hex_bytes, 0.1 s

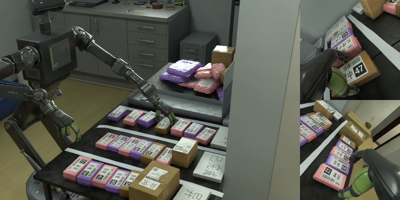R -380 886 1410, 7 100 -3, 90 -8 -43, 84, tips 15 -3 124, 24 96 125, 7 96 125, -10 40 66, -21 39 59. L 68 1051 1785, 7 100 -3, -90 8 44, 62, tips 14 -8 124, 24 -85 125, 7 -85 125, -10 -43 56, -22 -41 51. Base. Camera 1073, -1 45 89, 100 2 0

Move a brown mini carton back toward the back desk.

80280480280080080020A8008008008008008008008008008008008008008008008007EE7E480080080081B7E78DC84C80478E816803796824800800800800800800800800800
